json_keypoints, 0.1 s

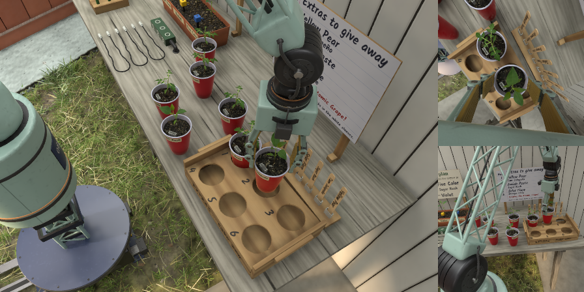R 646 -453 964, 0 0 -100, 79 -61 0, 89. Base. Camera 291 -800 1672, 29 52 -80, 87 -48 1
{"arm": {"points": [645.9, -453.6, 1084.3, 602.8, -420.3, 964.3, 689.3, -486.3, 964.2]}, "base": [0.0, 0.0, 0.000]}

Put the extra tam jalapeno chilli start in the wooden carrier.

{"arm": {"points": [645.9, -453.6, 1047.3, 605.1, -422.0, 927.3, 687.1, -484.6, 927.2]}, "base": [-0.1, 0.0, 0.000]}
